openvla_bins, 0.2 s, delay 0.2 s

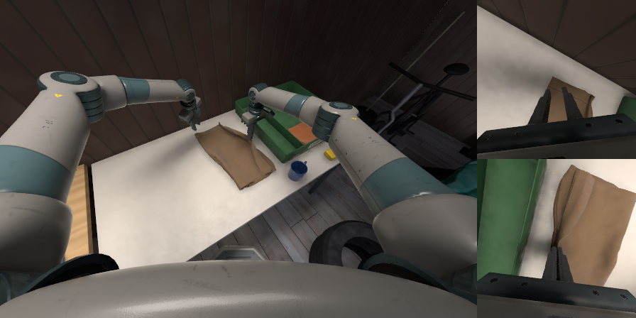R 64 -122 884, -9 62 78, -75 47 -47, 3. L -237 -186 885, -8 35 93, 40 -85 35, 30. Base. Head 0 54. Camera 729, 0 -58 -82

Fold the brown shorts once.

130 130 134 125 126 129 11 128 128 128 128 128 128 59 128 128 128 128 128
